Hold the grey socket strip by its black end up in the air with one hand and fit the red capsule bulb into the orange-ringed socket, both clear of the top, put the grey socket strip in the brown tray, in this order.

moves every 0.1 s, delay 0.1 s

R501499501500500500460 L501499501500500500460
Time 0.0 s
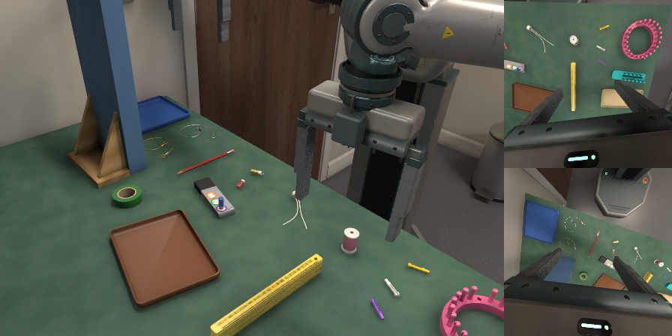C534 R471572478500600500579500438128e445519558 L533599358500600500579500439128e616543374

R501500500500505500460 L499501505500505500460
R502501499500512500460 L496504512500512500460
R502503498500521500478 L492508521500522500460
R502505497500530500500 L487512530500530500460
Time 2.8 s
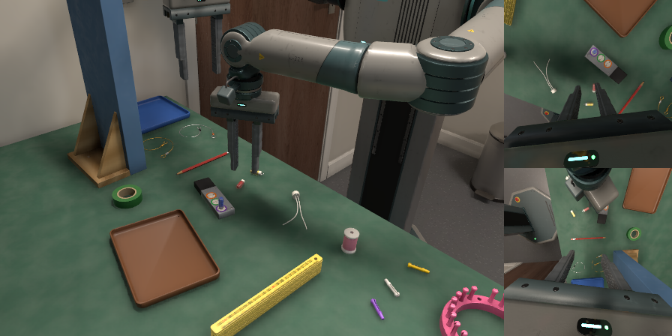C534 R472591466500600500413500451066e447516547 L496632435500600500405501531034e572561397

L494505516500516501500
L497503510
hold
hold
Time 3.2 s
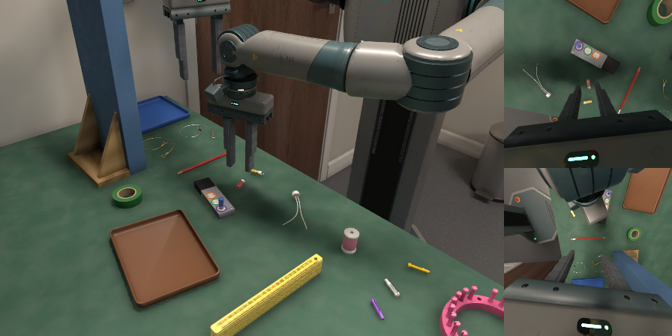C534 R472591466500600500413500451066e447515547 L494633440500600500410500543034e569562399

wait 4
R502498500 L502498500
R503497501
hold
hold
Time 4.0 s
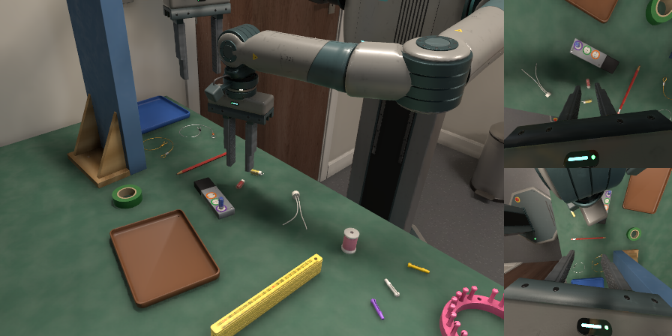C534 R472590466500600500413500451066e447515547 L494633440500600500410500544034e569562399

R502499500 L502499500
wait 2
L501511500
L500523499
L500532499
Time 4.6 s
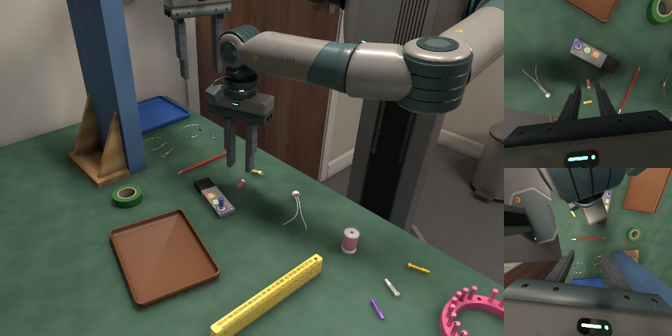C534 R472590466500600500413500451066e447515547 L494636440500600500410500544034e570564399

L500532499500501500500
L501527499
L501521500
L501513500500500500500
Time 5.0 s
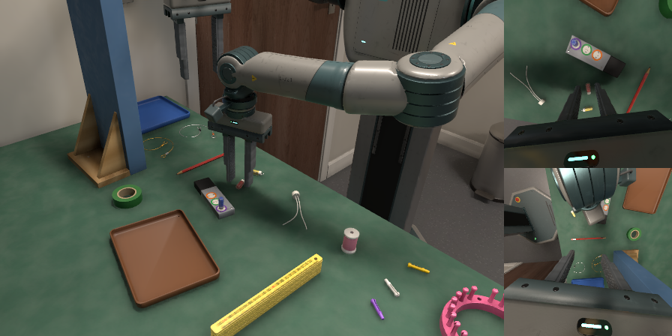C534 R472590466500600500413500451066e447515547 L494645439500600500410500544034e570569400

hold
hold
hold
L502499500500500500466
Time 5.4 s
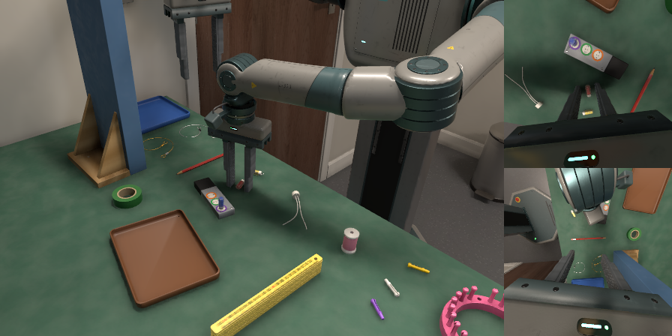C534 R472590466500600500413500451066e447515547 L494647439500600500410500544034e569571401

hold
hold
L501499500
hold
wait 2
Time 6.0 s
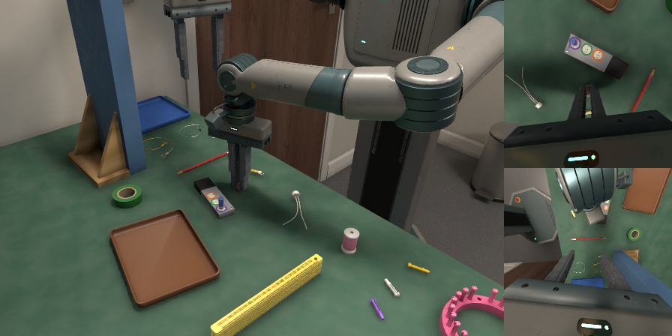C534 R472590466500600500413500451066e447515547 L494647439500600500410500544011e569571401

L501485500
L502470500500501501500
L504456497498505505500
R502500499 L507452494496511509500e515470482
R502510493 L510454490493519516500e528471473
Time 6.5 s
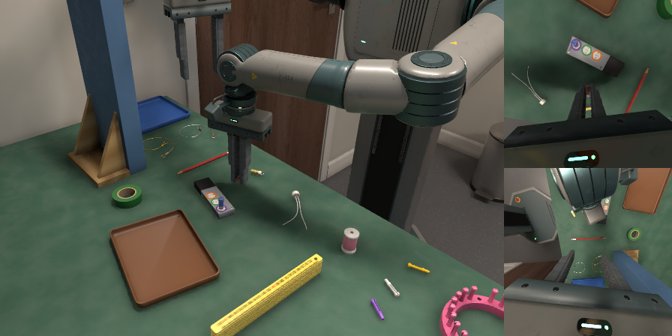C534 R472590466500600500413500451066e447515547 L494639439498600499411499546011e571565398

R503522485 L513458487491526521500e539474467
R503537475 L516462485490530524500
R504549467 L516462485489532526500
R505557462e499523453 L517463486489533526500
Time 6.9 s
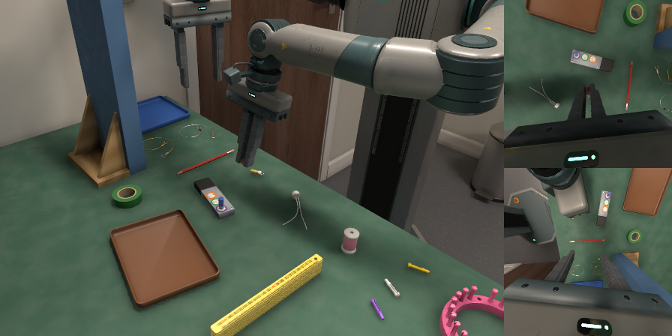C534 R473598461500600500413501451066e446519539 L498626435475597493428487569011e585557387

R505560461 L517462487489533527500
R505558462 L517462488489533527500
R505554465 L518461489489533527500
R504548468 L518461490489532526500
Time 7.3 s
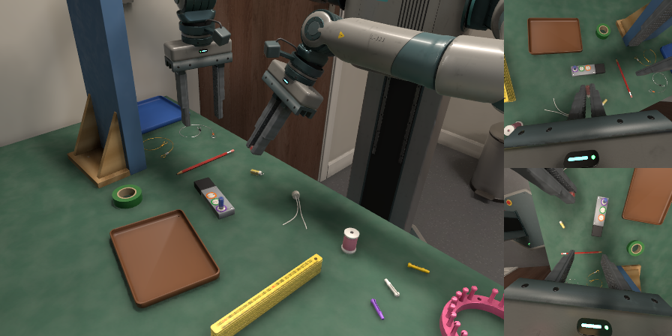C534 R474616449501600501413501451066e447527525 L503615430447584496462480590011e606556377

R504542472 L519461490489531526500
R503536476 L518464491490529524500
R503529481 L517466492491528523500
R502519487 L515470494492525520500
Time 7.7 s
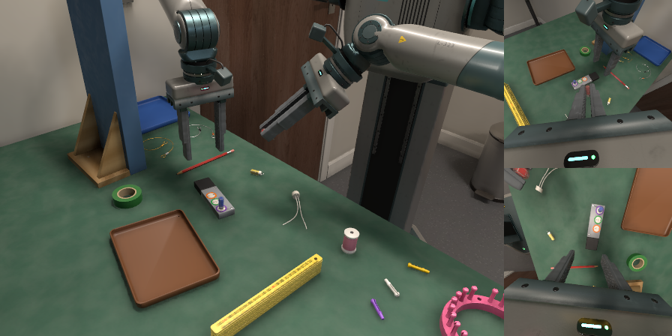C534 R475629441500600501413501451066e448534515 L508603427427567508499486599011e629556371

L514473495493522518500
L512477496494518516500
L510481497495514513500
L507487498496509509500
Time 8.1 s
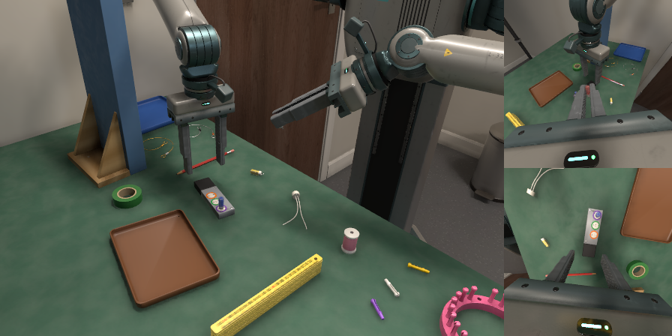C534 R475633438500600500413500451066e448536513 L512595425418554522523496597011e643555371

L504492499498505505500
hold
hold
hold
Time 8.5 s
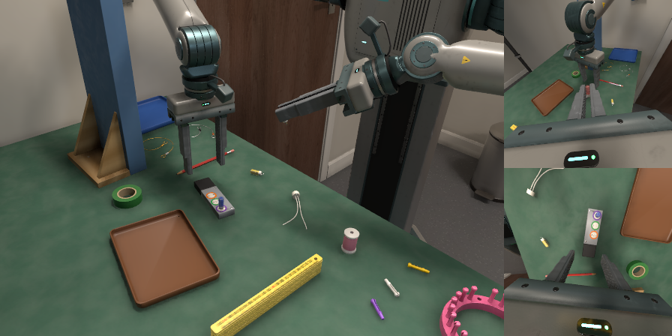C534 R475633438500600500413500451066e448536513 L513593424417549526530500596011e646554371

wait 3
R500499501 L500500502
L500501503
hold
hold
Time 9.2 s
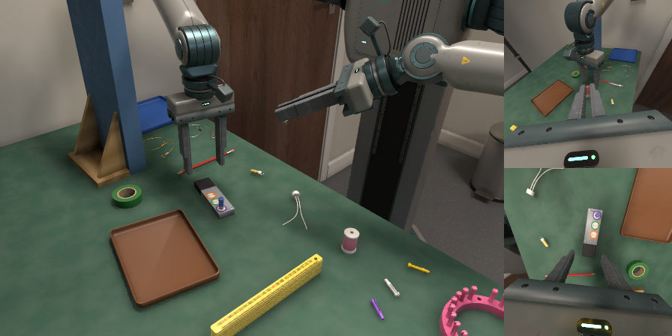C534 R475633438500600500413500451066e448536513 L513593425417549526529500596011e645555371

R500499501
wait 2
R499512501e501505495
R498524501
R498534501
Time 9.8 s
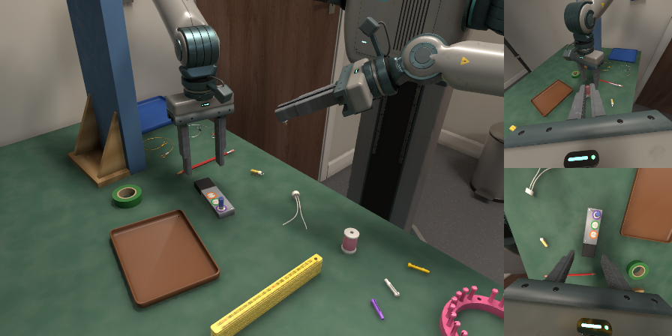C534 R474636438500600500413500451066e448537513 L513593425417549526530500596011e645555371

R499534501
R500529500
R501522501
R501514501
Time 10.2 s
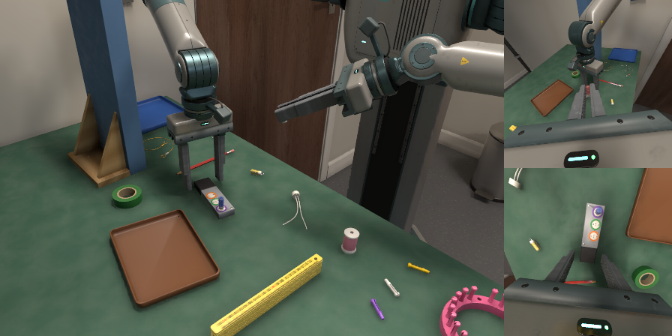C534 R474646438500600500413500451066e448543511 L513593425417549526530500596011e645555371

hold
hold
hold
hold
R500499501500500500460
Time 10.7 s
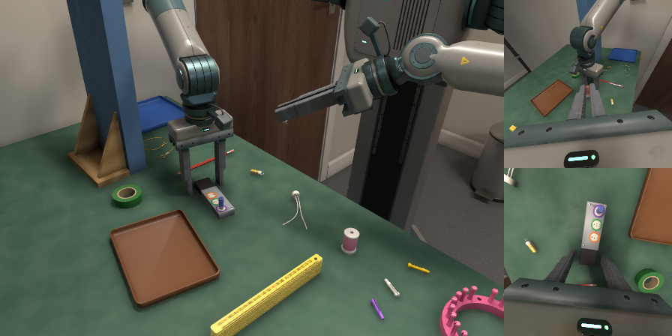C534 R474647438500600500413500451066e448544511 L513593425417549526530500596011e645555371

R500499501500500500460
R500500500500500500460
R501500500500500501490
R501500500499500501490
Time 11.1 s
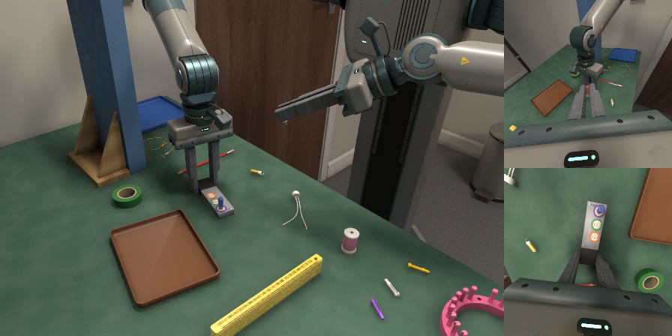C534 R474647438500600500413500451038e448544511 L513593425417549526530500596011e645555371

R501500501500500501490
R500500501500500500500
hold
hold
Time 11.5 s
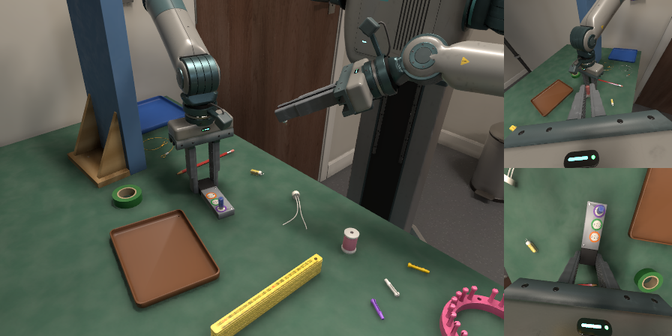C534 R474647438500600500413500451038e448544511 L513593425417549526530500596011e645555371

hold
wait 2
R500486501
R502472501500501500500
R511457500500505497500
